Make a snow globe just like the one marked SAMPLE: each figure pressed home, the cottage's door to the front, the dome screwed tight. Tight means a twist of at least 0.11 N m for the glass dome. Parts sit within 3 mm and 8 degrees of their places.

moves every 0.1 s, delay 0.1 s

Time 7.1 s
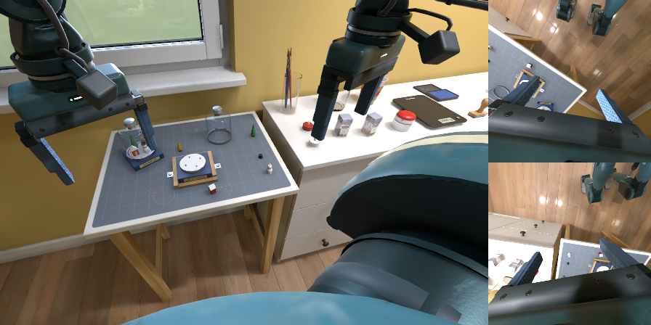C543 R542553330500600499420499440110e609512300 L452558314500600500420500440110e406505254

hold
B504500497
B513498488
B525496476
B537494465
B548492456
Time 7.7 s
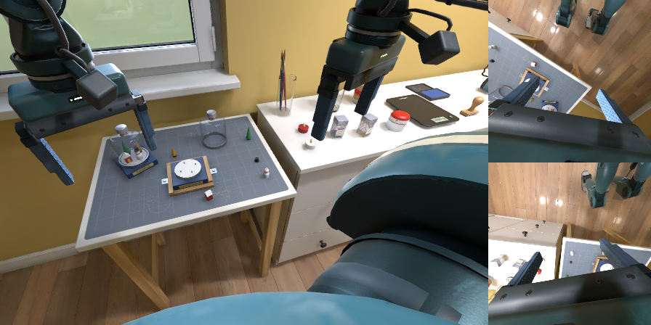C543 R542553330499600500420499440110e609512300 L452558314500600500420500440110e406505254

B556491449
B560490444
B562489442
B562489443
B559490445
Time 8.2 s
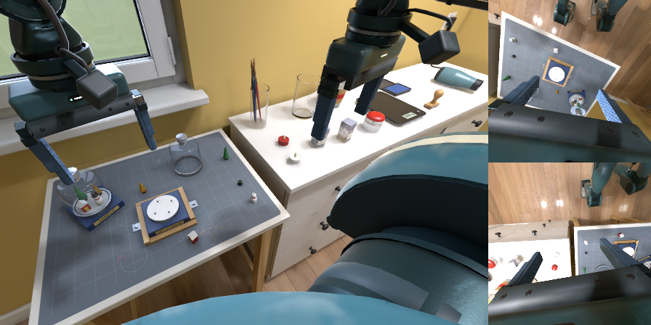C543 R542553330499600499420499440110e609512300 L452558314500600500420500440110e406505254

B553491450
B545492458
B535494467
B522496478
B510499490
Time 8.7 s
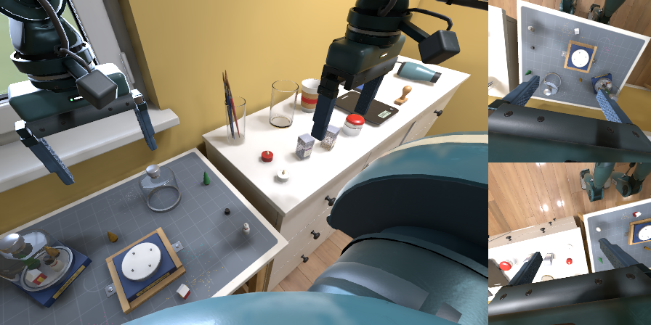C543 R542553330500600499420499440110e609512299 L452559314500600500420500440110e407504251

hold
hold
hold
hold
hold
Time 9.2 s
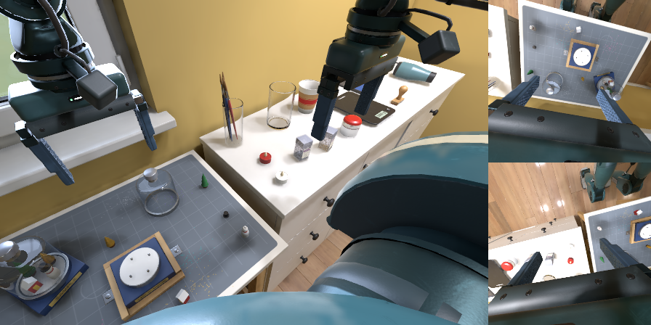C543 R542553330500600499420499440110e609512300 L452558314500600500420500440110e406505253

hold
L504511495500498500460
L508523489500495500460
L512537482500493500460
L516547477500491500460
L518551474500490500460
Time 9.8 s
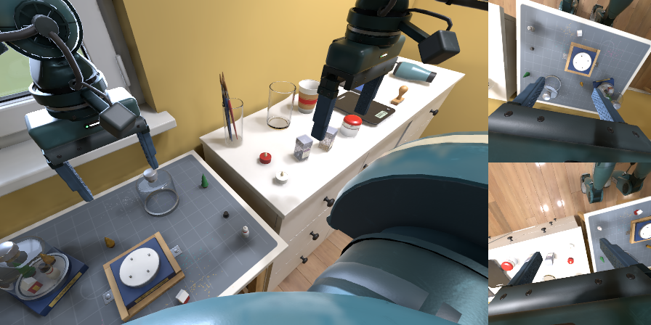C543 R542553330500600499420499440110e609512300 L456570308500600500425500434081e404509254

L519552474500490500468e500511506
L519551474500490500500
L518551474500490500500
L517551475500490500500
L517548476500490499500
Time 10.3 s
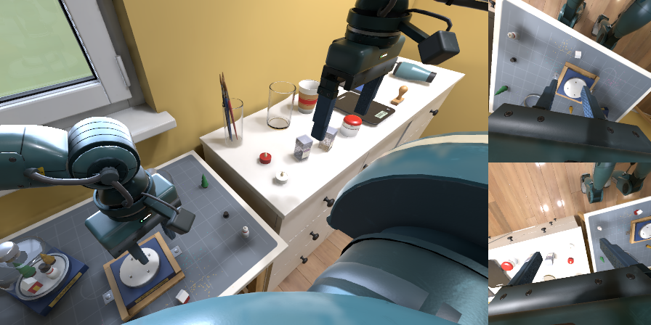C543 R542553330500600499420499440110e609512300 L465599294500600500439500420045e406517259

L513536481500493499500
L509523488500495500500e508509508
L504511494e507502505
hold
L500500500
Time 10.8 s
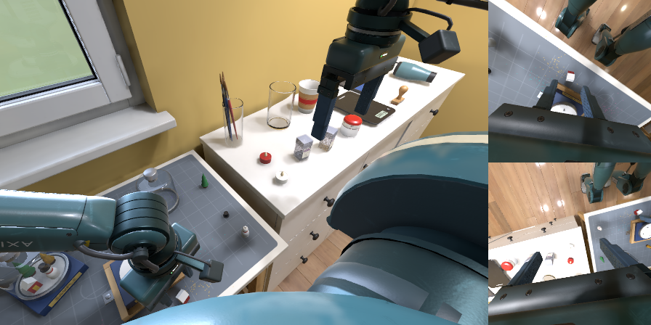C543 R542553330500600499420499440110e609512300 L470613286500600500448500415045e409521263

hold
hold
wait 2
L499509500500499500500
L499520500500498500500
L500527499500498500500
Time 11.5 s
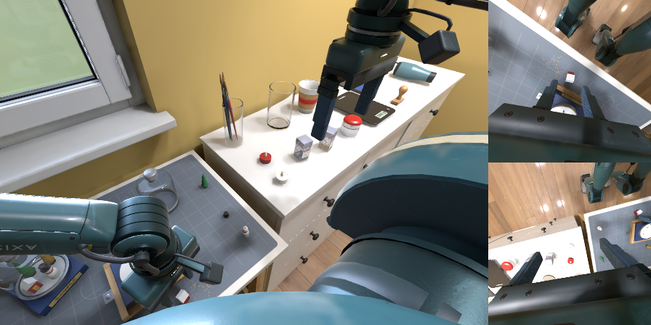C543 R542553330500600499420499440110e609512300 L470617287500600500449500414045e409524264

L500528499
L500523500
L500516500
hold
L500502500
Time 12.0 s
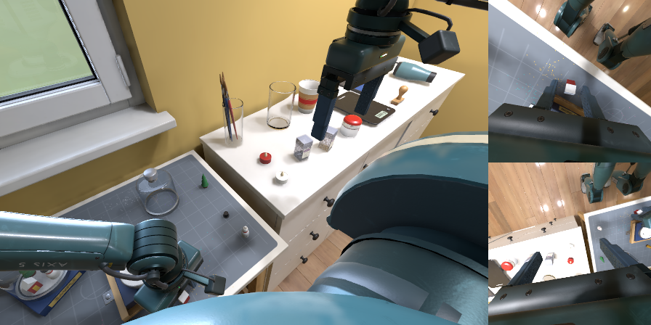C543 R542553330500600499420499440110e609512300 L470628286500600500450500414045e411531266

L500500500
hold
L500500500500500500460
L500500500500500500460
L500500500500500500460
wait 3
L500500500500500500460
hold
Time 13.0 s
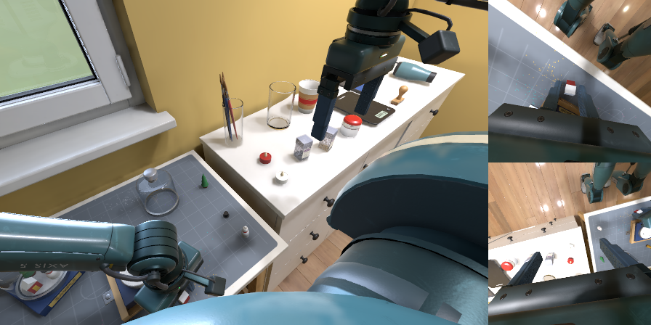C543 R542553330500600499420499440110e609512300 L470628286500600500450500414022e411531266

hold
hold
hold
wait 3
L500489500
L499480500500499500500
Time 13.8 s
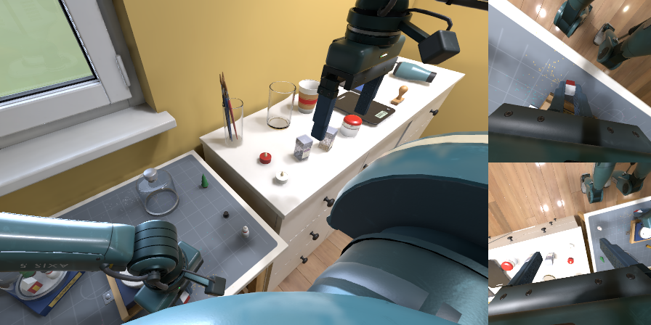C543 R542553330500600499420499440110e609512300 L470626286500600500450500414017e411530266

L495482501500494500500
L491487503500488500500
L481487505500475500500
L471484508500463500500e481487483
L465481510500456500500e479485479
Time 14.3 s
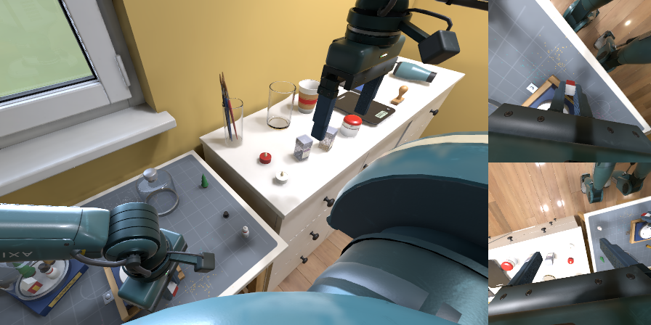C543 R542553330500600499420499440110e609512300 L462617289500600500484500401017e404524260

L463481510500454500500e480485478
L465481509500455500500e481488478
L468483509500458500500e486488481
L477489507500470500500
L486497504500483500500
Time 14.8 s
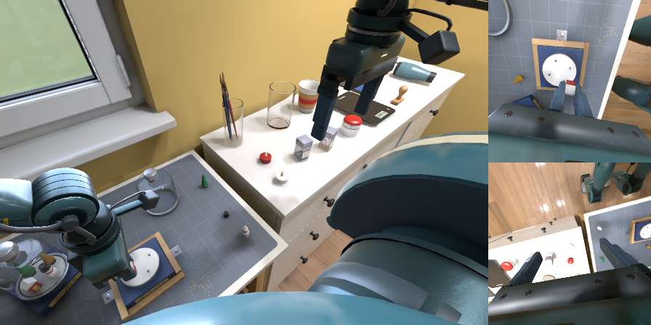C543 R542553330500600499420499440110e609512300 L445608294500600500557500418017e395517249

L494507502500493500500
L499514500500498500500
L500511500
hold
L500501500
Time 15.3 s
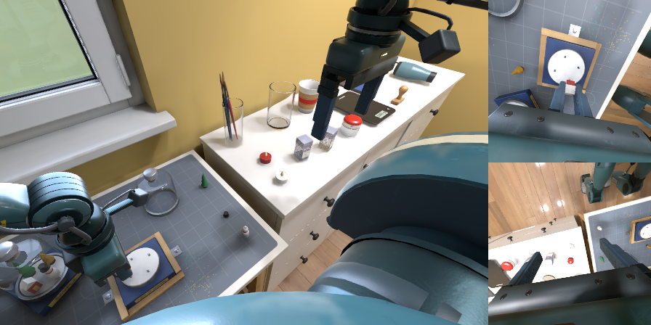C543 R542553330500600499420499440110e609512300 L443612294500600500562500422017e395520250

hold
hold
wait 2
L500504500
L500509500
L500510500
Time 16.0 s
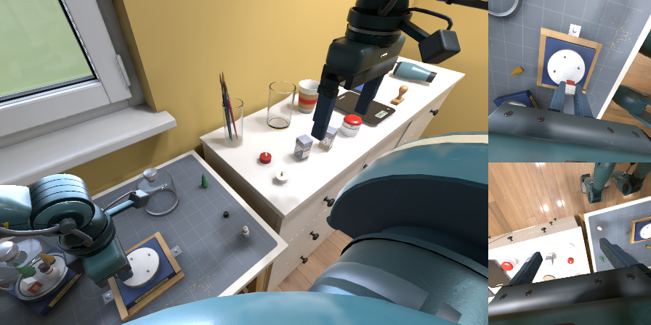C543 R542553330500600499420499440110e609512300 L443614294500600500562500422017e395521250

L500508500500499500500
L500506500
L500506500
hold
hold
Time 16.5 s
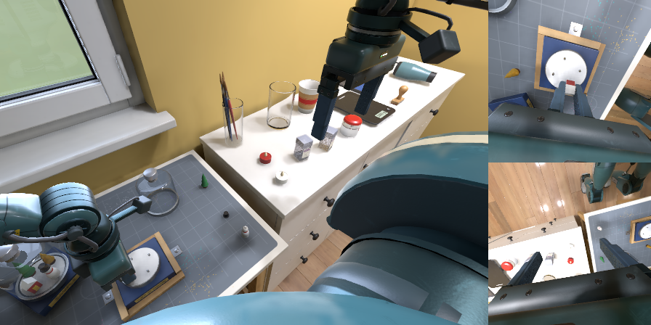C543 R542553330500600499420499440110e609512300 L444617294500600500563500422017e395523251

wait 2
L500503500
L500506500
L500509500
L500511500
L500511500
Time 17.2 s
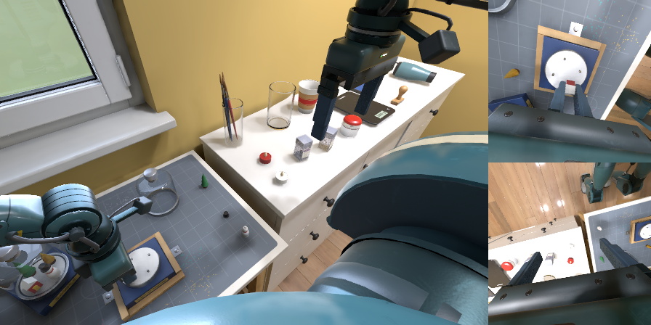C543 R542553330499600499420499440110e609512300 L443618295500600500563500422017e395524252

L500510500
L500507500
L500503500
L500500500
L500498500
L500497500
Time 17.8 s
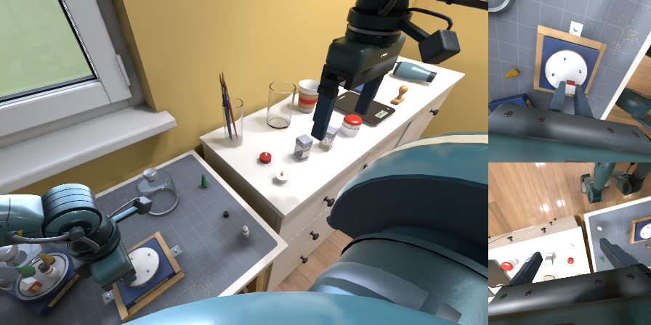C543 R542553330500600499420499440110e609512300 L443618294500600500563500422017e395523251

hold
hold
hold
hold
L500501500
L500503500500500500510
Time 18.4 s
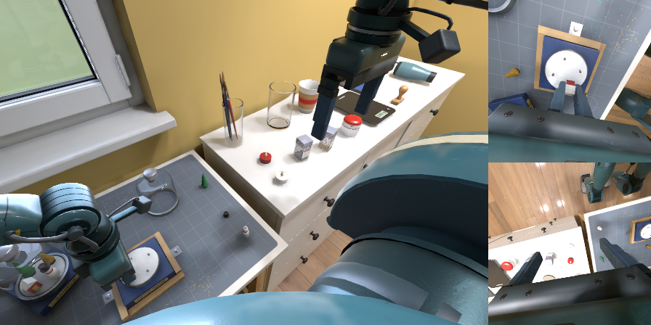C543 R542553330500600499420499440110e609512300 L443617294500600500563500422017e395523251

L500502500500500500509
hold
hold
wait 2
R500500500500500500460 L500490500
R500500500501500499460 L500481500
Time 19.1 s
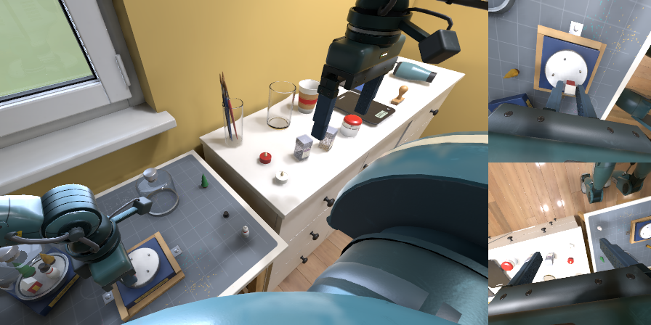C543 R542553330500600499420499440105e609512300 L443616294500600500563500422026e395523251

R500500500501500499460 L499481499
R500500500500500500460 L496485495
R500500500500500500460 L486485487e490486482
R500500500500500500467 L476483478
L469481470
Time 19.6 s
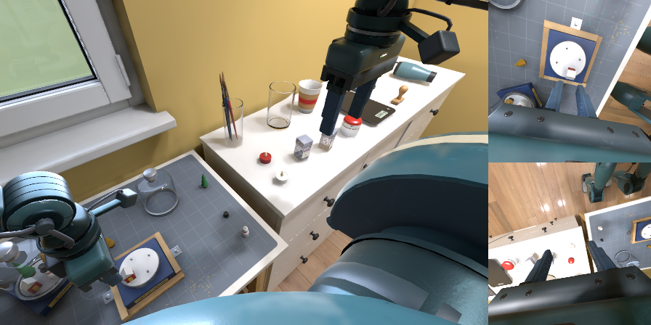C543 R542553330500600500420500440060e609512300 L437607289500600500563500422026e390516242

L466479466
L464477465
L463477464e484491442
L463477464e488494439
L464478465e490506438
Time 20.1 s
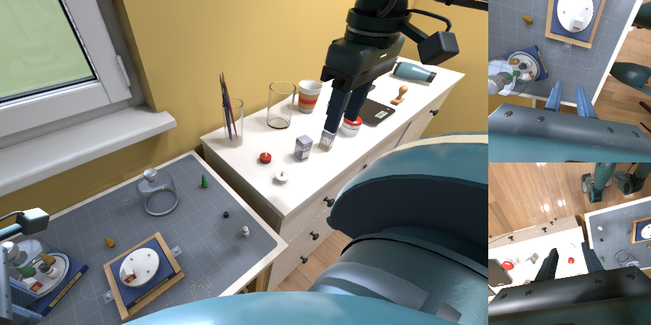C543 R542553330500600500420500440045e609512300 L418594270500600501563501422026e379511211

L464478466e492516438
L465479468e497516443
L474484475e502509460
L483490484
L491496492
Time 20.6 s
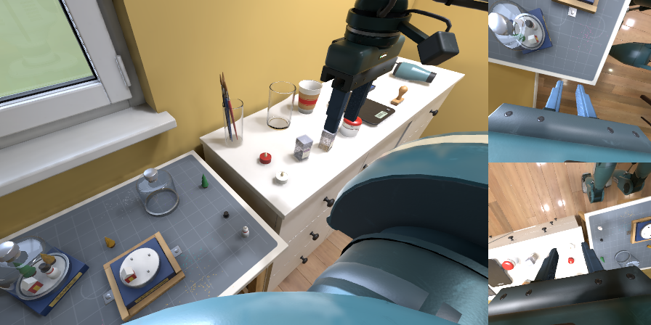C543 R542553330500600500420500440045e609512300 L402585256500600501563500422026e378517185

hold
hold
hold
hold
R500503501500501500500
R499507502499502501500e501506503
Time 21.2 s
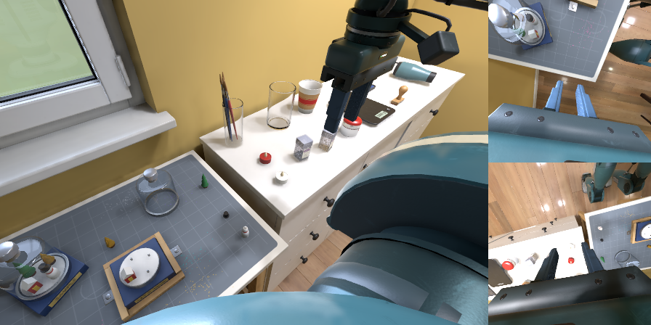C543 R542553330500600500420500440045e609512300 L402585255500600500563500422026e378518185

R497511504498502502500e502511506
R495515506498503503500e500514509
R493520506498504503500e500518511
R491525506498505503500e499521513
R489528506497505503500e497523515
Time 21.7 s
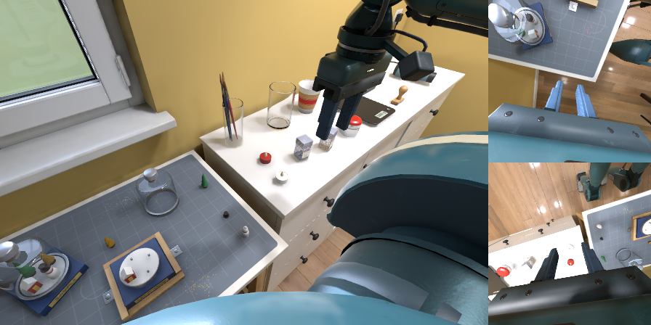C543 R540562332496600497417495445045e609521305 L402585255500600500563500422026e378518185

R485531505497504503500e495524517
R481534503497504502500e493527520
R477535500497503502500e489526522
R474536498498502501500e487523522 L500500500
R473535496498501501500
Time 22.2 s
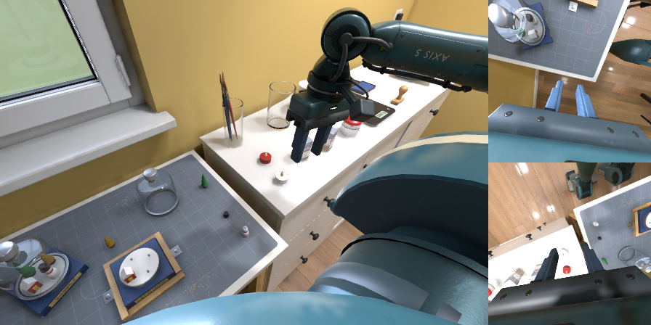C543 R530579334491599491414488451045e604534316 L402585255500600500563500422026e378518185

R471535493499499500500e480522524 Le500501500
R470533491500498499500e476520525
R471530489501497499500e473514524 L500500500
R474529487501497499500e476510520
R476526487503496498500e474508520
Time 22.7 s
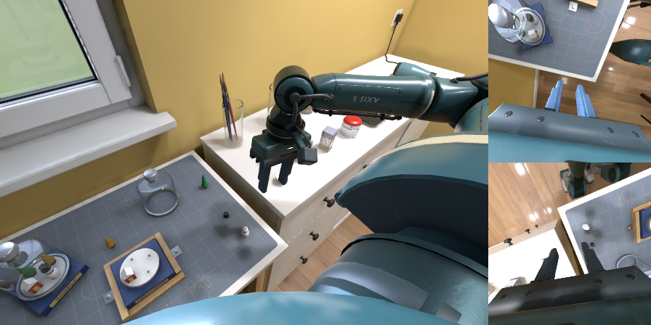C543 R514598330493599490415489449045e591544329 L402585255500600500563500422026e378518185

R479524487503495498500e473506518
R482521489504495498500e475503516
R486518490504496498500e477501513
R488515491504496498500e479498512
R491513493503496499500e482497509
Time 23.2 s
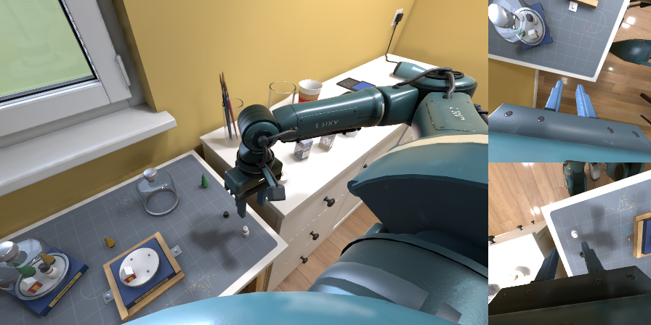C543 R504609324498600496419496442045e578545338 L402585255500600500563500422026e378518185

R494510495503497499500e488497507
R496507496502498499500e490498505
R498504498501498499500
hold
R500500500
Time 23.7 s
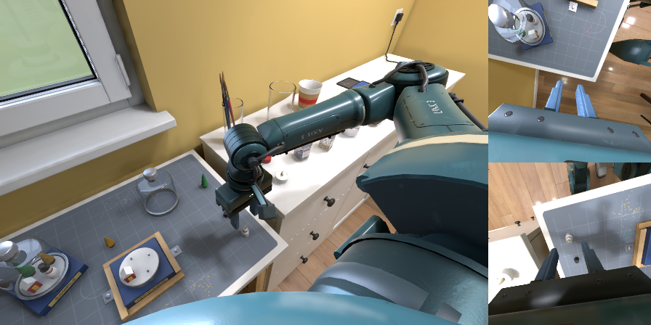C543 R502613322500600500422500438045e573544340 L402584255500600500563500422026e378518185

hold
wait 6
R501511499
R501522499
R501530500
R501532500
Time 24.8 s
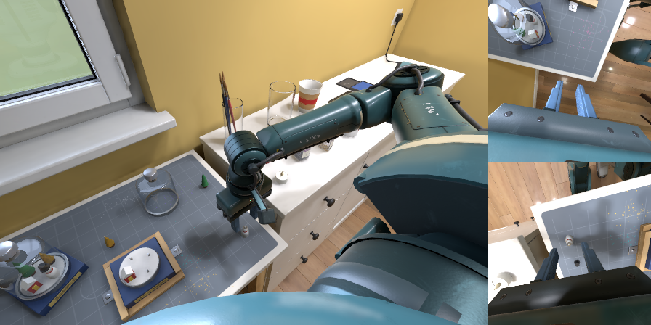C543 R502619322500600500422500438045e572547340 L402584255500600500563500422026e378518184

R501526499
R501517499
R500508500
hold
hold
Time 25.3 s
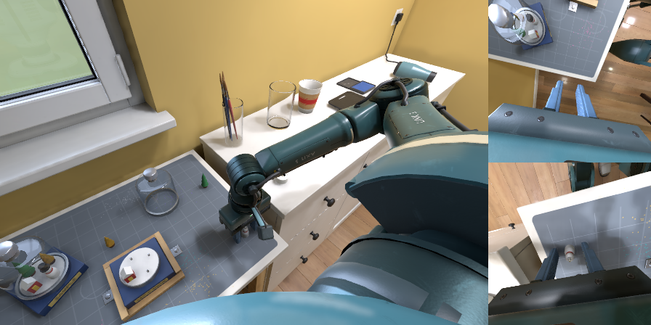C543 R502629322500600500421500438045e571551340 L402584255500600500563500422026e378518184

hold
R500500500500500500460
R500500500500500500460
R500500500500500500460
R500500500500500500467
hold
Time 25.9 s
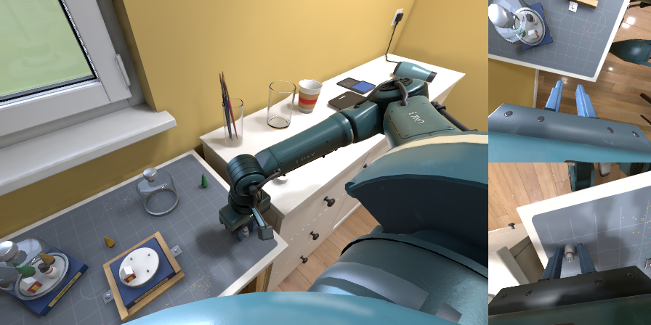C543 R502629322500600500421500438020e571551340 L402584255500600500563500422026e378518185

hold
hold
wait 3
R500489500
R499480500
R494482497500498500500
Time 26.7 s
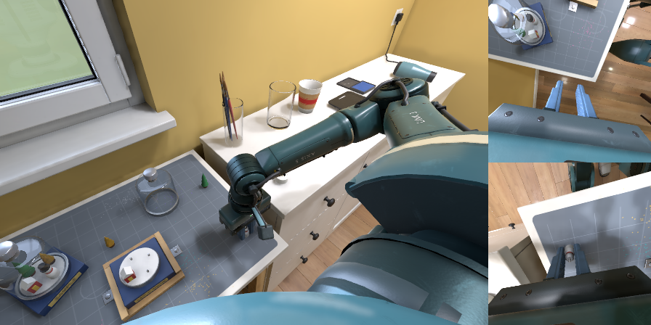C543 R502626322500600500422500438018e572549340 L402584255500600500563500422026e378518184

R486488493500494500500
R471489485500486500500
R457487478500479500500e446499513
R448486473500475500500
R446485472500474501500
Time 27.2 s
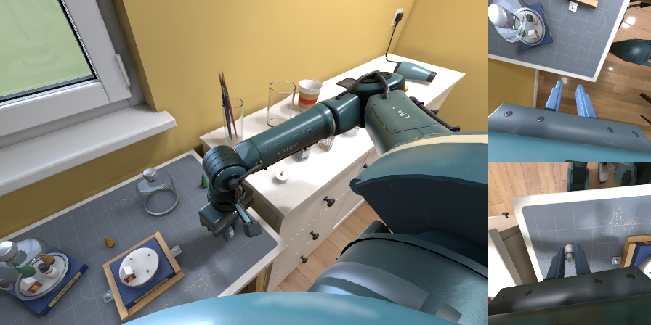C543 R488619314500600500439500421018e550549345 L402584255500600500563500422026e378518185

R446484471500474501500
R446484471500474500500
R448485472499474500500
R453486475499477501500
R466491482500483501500
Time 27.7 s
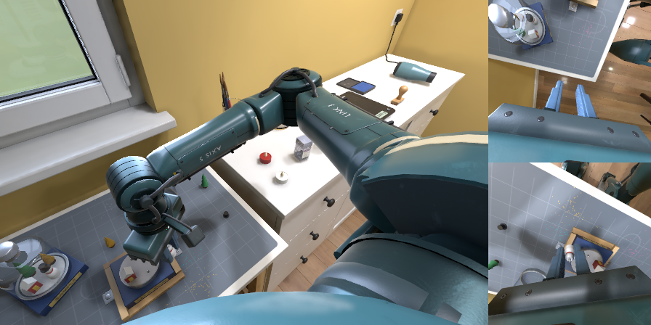C543 R459611300501600500484500401018e517547342 L402585255500600500563500422026e378518185

R480498489500490501500
R492508496
R498515499500499500500
R500511500
R500504500
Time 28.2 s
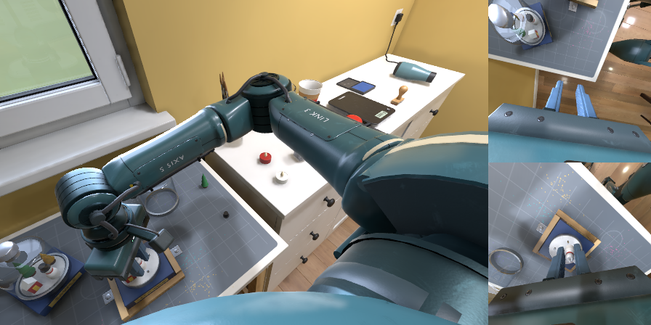C543 R451613296500600500497500400018e511549339 L402585255500600500563500422026e378518185

hold
hold
hold
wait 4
R502505502
R503510503
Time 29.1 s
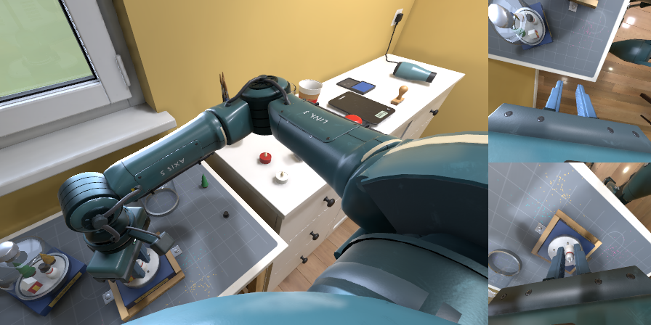C543 R451614296500600500497500400018e511549339 L402585255500600500563500422026e378518185

R502511502
R500508501
R499507500
R500506500
R500504500
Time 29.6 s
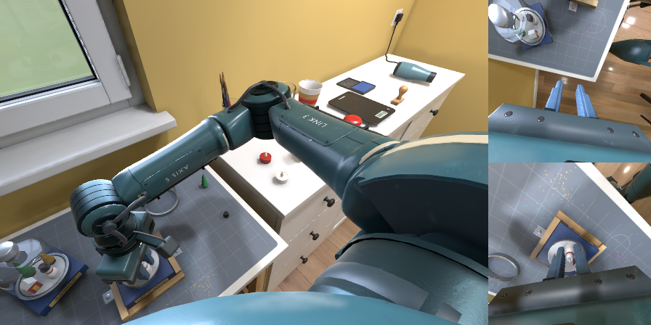C543 R452619297500600500497500400018e512551339 L402585255500600500563500422026e378518185

hold
hold
hold
R500503500
R500506500
R500508500
